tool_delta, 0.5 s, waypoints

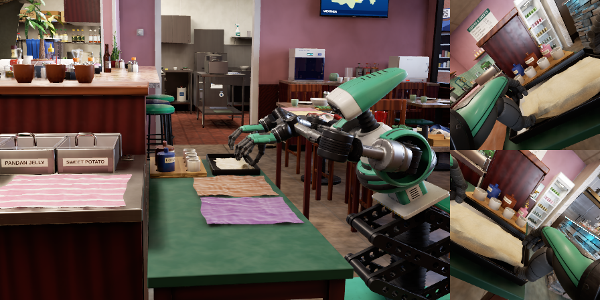R 64 386 2093, -40 91 -13, -90 -42 -11, 49, tips 15 13 124, 21 78 125, 4 78 125, -12 78 122, -28 80 109. L 83 386 1892, -44 90 -1, 89 43 13, 47, tips 15 -16 124, 21 -78 126, 4 -78 126, -12 -78 122, -28 -80 109. Base. Camera 432, 0 18 98, 100 -2 0

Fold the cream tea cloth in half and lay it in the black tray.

R504512479503500500505t500496500i500500500m500500500r500500500l500500500 L500487477498500500499t500501500i499500500m501500500r500500500l500500500 B500500500
